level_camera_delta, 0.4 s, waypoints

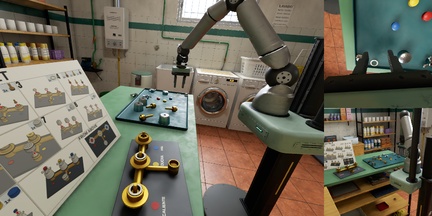R 135 254 998, 0 100 0, -100 0 -4, 43. Base. Camera 1210, 3 39 92, 100 -8 0

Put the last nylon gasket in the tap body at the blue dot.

R515514560500517500500 B500500500
